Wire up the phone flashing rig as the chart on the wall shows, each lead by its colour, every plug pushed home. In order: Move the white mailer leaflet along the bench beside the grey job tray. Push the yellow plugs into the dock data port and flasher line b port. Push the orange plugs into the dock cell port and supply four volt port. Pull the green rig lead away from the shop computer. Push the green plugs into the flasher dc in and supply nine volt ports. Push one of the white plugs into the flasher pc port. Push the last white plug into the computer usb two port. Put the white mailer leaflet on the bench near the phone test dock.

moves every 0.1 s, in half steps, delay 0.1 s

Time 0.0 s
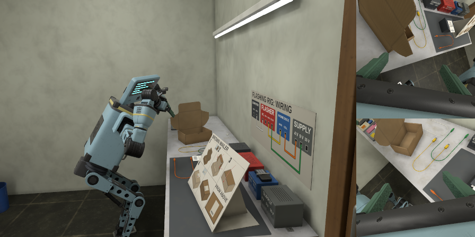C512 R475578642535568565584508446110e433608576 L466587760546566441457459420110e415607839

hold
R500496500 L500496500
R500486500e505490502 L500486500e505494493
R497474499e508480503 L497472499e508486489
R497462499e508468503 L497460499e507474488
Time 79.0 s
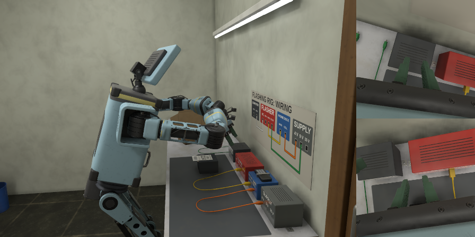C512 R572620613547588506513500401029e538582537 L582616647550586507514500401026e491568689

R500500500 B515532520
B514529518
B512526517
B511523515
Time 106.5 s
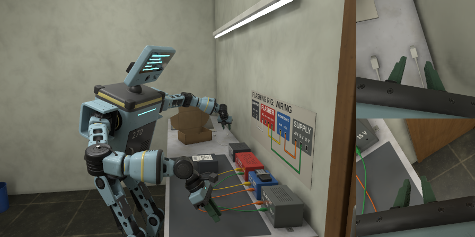C512 R530633448552584483470500405023e425580467 L590641764521586547591500459040e506569727

L503528516498498501500
L508556529498496501500
L510558528
L508544523
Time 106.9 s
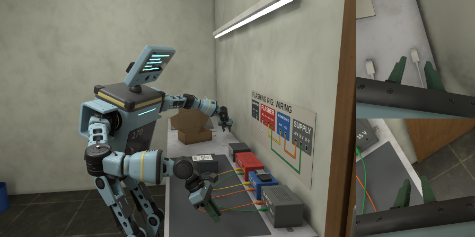C512 R530633448552584483470500405023e425580467 L591649768520586547592500460040e511574722

L506528517
L504518511
L502512506
L501508504
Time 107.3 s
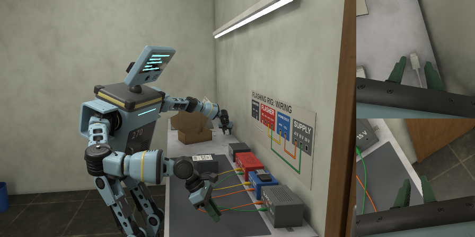C512 R530633448552584483470500405023e425580467 L592654771520586547592500460040e514578719

hold
hold
hold
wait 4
L501502502
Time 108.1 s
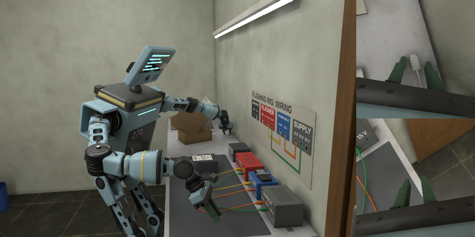C512 R530633448552584483470500405023e425580467 L592654771520586547592500460040e515579718

L501506502
L500510500
L499512498
hold
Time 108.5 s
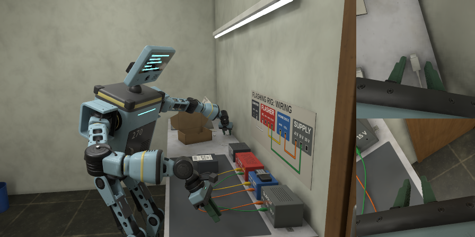C512 R530633448552584483470500405023e425580467 L592655771521586547592499460040e515579718

L499512498499500503460
hold
hold
L496512501
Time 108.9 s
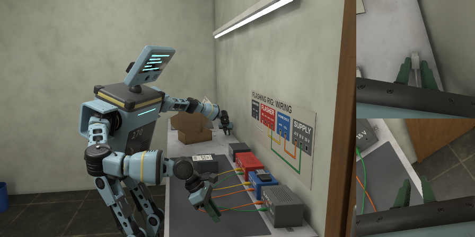C512 R530633448552584483470500405023e425580467 L593655771521586547592499460016e515580717

hold
hold
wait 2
L495474498
L496434489
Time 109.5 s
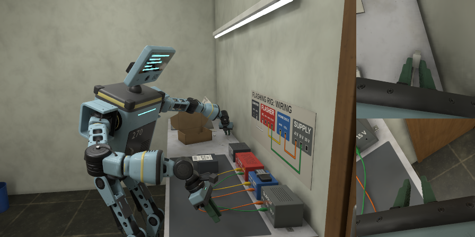C512 R530633448552584483470500405023e425580467 L593653770521586547592500460016e514578719

L496410472500504500500
L491410452500510500500
L486422431500516500500
L484438414500522500500
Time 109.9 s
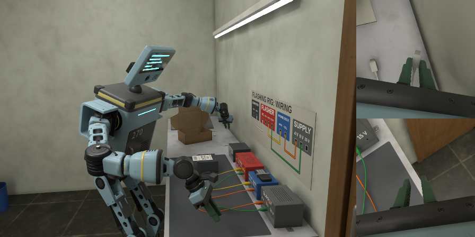C512 R530633448552584483470500405023e425580467 L591635761524586545589500454016e504568728

L484446406500524500500
L483448404501524502500
L484446402501526502500
L484448402499526503500
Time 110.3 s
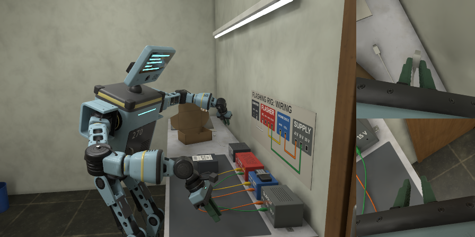C512 R530633448552584483470500405023e425580467 L587623741532585541579501439016e495564733

L484452402499526503500
L484454402498526501500
L485456397498526501500
L484458395501524502500
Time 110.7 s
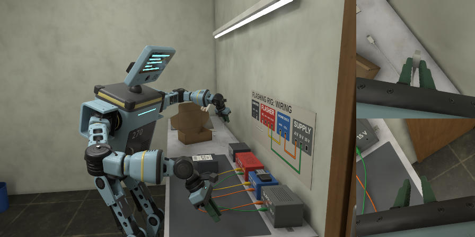C512 R530633448552584483470500405023e425580467 L583613720538586534566501425016e493562734

L485462393501526502500
L488466394498526501500
L488468394498526501500
L487470392500526500500
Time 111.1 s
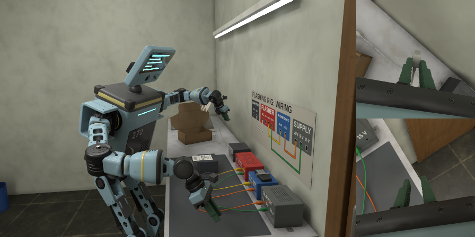C512 R530633448552584483470500405023e425580467 L580605697544586527550501414016e498563732

L487470392500524500500
L486470395499524503500
L486468395499526503500e550500467
L488468394500526500500e550494463
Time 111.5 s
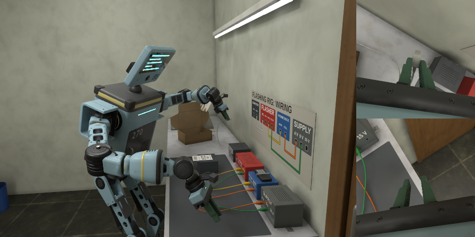C512 R530633448552584483470500405023e425580467 L577598674548586518533501406016e507564726

L489470391499524498500e553492458
L487476392500524500500
L488478390501526502500
L491480391498524501500
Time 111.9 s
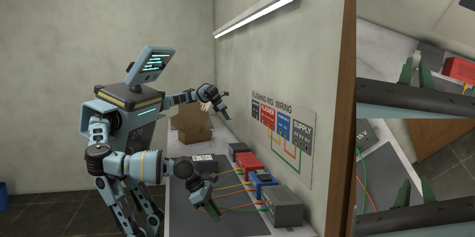C512 R530633448552584483470500405023e425580467 L574592650550586509515502401016e519563715

L493482390498524501500
L494484388500524500500
L494486388500524500500e549490423
L494488388498524501500e543488423
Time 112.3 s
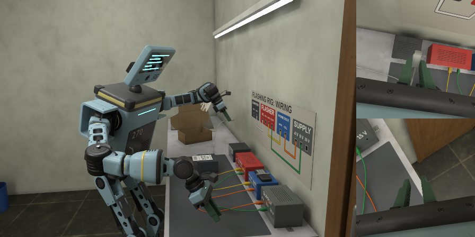C512 R530633448552584483470500405023e425580467 L573588626551586500497502400016e531561699

L495490389498524501500e538490421
L494492388499524498500
L495502389499526498500
L492516395500530500500
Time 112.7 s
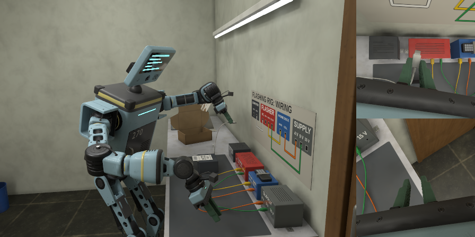C512 R530633448552584483470500405023e425580467 L571587602550586490479502402016e538560682

L487548428498524501500
L485582469498512501500
L484600510
L485600535e486542545
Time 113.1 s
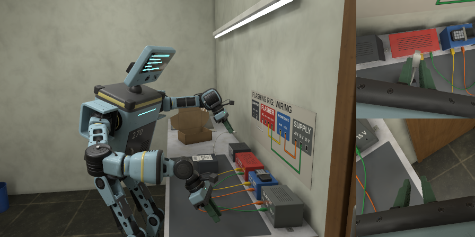C512 R530633448552584483470500405023e425580467 L569602593549586485468501405016e539568678

L486598545e482536555
L487598547
L488594538
L493582528500496500500
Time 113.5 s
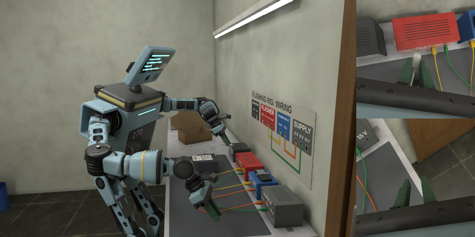C512 R530633448552584483470500405023e425580467 L566623603549586485468501405016e535576688

L497570516500484500500
L501558508500472500500
L500554500498466501500
L501552497497466499500e505526466
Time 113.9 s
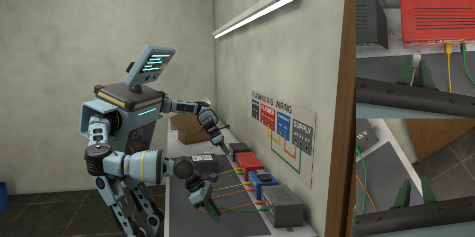C512 R530633448552584483470500405023e425580467 L566635605550586491482501402016e534582687

L501552497499468498500
L501550497500468500500
L501534497500480500500
L501512497500492500500
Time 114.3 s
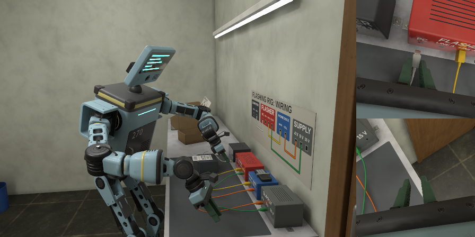C512 R530633448552584483470500405023e425580467 L566646604551586503506500400016e535589679

hold
hold
hold
L510500499499502498500
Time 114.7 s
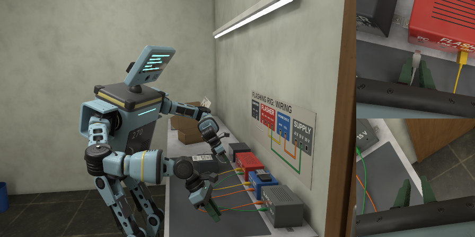C512 R530633448552584483470500405023e425580467 L566647604551586503507500400016e535589678

L518500498497504499500
L521500499
L519500500
L517500500
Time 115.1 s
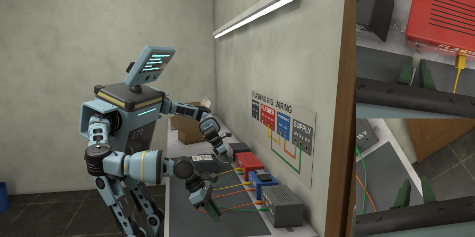C512 R530633448552584483470500405023e425580467 L570647604551586502505499400016e535589679

L517500500
L517500500
L520500502
L522500503
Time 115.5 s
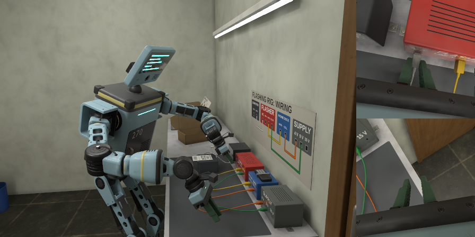C512 R530633448552584483470500405023e425580467 L572647604550586502505499400016e535588678

L524500502
L524500502
L515500501
L509500501
L504500501
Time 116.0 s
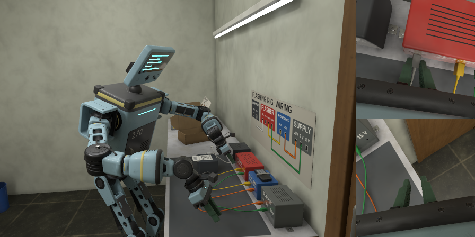C512 R530633448552584483470500405023e425580467 L574647604550587502505499400016e535588678

L503500501
L500500500
hold
hold
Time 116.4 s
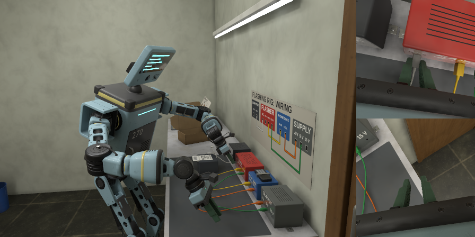C512 R530633448552584483470500405023e425580467 L574647604551586502505499400016e535589678

L500500500500500500512
hold
hold
hold
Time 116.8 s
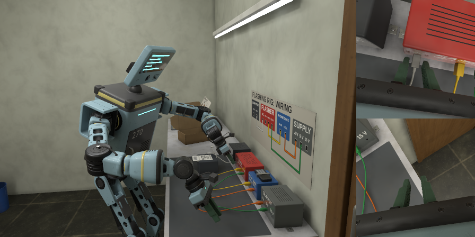C512 R530633448552584483470500405023e425580467 L574647604551586502506499400028e535589678

L492484501
L481460500
L472438504500498500500e505472509
L464430513500494500500e505468513
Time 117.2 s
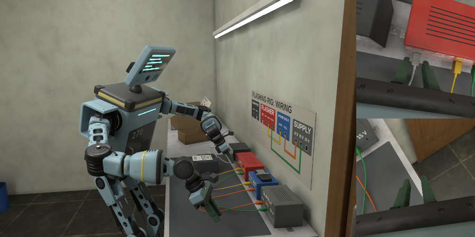C512 R530633448552584483470500405023e425580467 L572643604551586502505499400028e535587679

L467438539500482500503e501474525
L475460573502466499500e493484539
L482482598502452499505e485492548
L484492605502446499500e480494552
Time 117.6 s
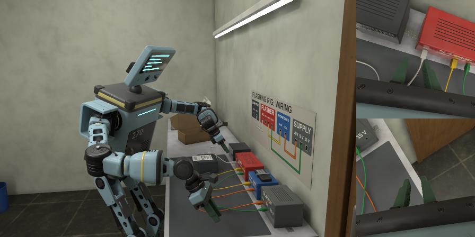C512 R530633448552584483470500405023e425580467 L564630615551585511523498403033e534581687

L485504607503446501500e478498552
L484506605501450502500e473496556
L484510603501450502500e471496557
L484510603502448499500e471494551
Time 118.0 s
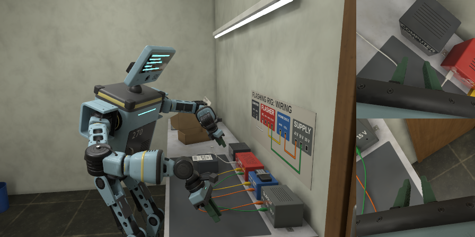C512 R530633448552584483470500405023e425580467 L561630637543586529558499418033e528580700

L484514603503444501500e471494549
L484514603503444501500e467492550
L483516602503446501500e464488549
L481518600502448499500
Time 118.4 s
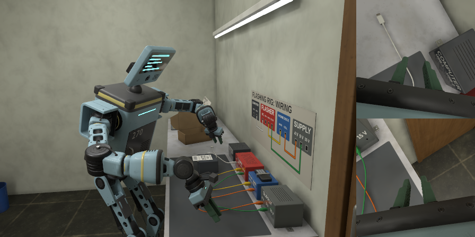C512 R530633448552584483470500405023e425580467 L558633660527585544585499448033e521579711

L482520598502448499500
L482524600501448502500
L484524593501452502500
L485522582502458499500
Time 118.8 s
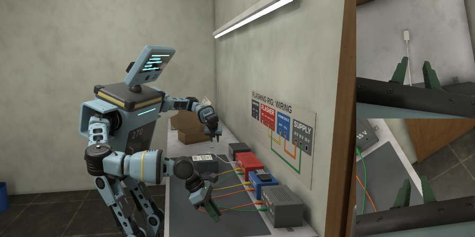C512 R530633448552584483470500405023e425580467 L554638681508585552599500484033e513575720

L488516557502472499500
L494506525500488500500
L499500504
hold
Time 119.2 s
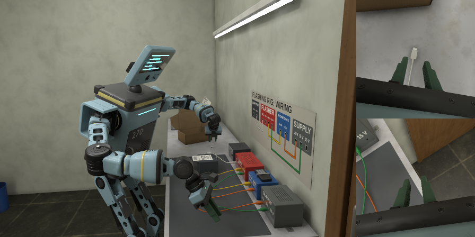C512 R530633448552584483470500405023e425580467 L552641691499585553600500502033e510574723

hold
hold
L497526510
L497550520498498501500
